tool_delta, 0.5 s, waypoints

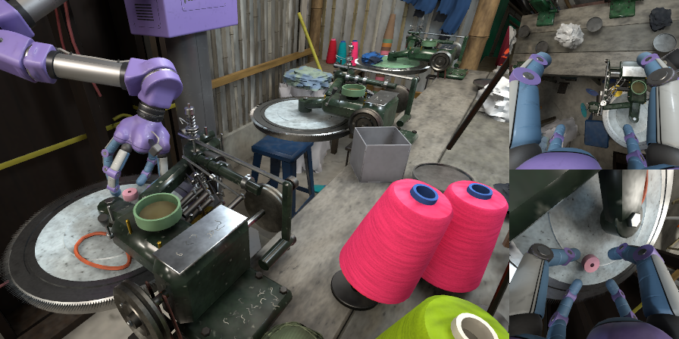R -324 434 658, -39 90 -21, -89 -31 32, 77, tips 0 -48 179, 48 0 179, 0 48 179, -48 0 179. L 378 -23 1282, 56 82 -15, 8 -23 -97, 195, tips 0 110 179, 110 0 179, 0 -110 179, -110 0 179. Camera 1260, -1 52 86, 100 3 0

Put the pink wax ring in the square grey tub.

R516513510494502506500t500500500i500500500m500500500r500500500 L500500500
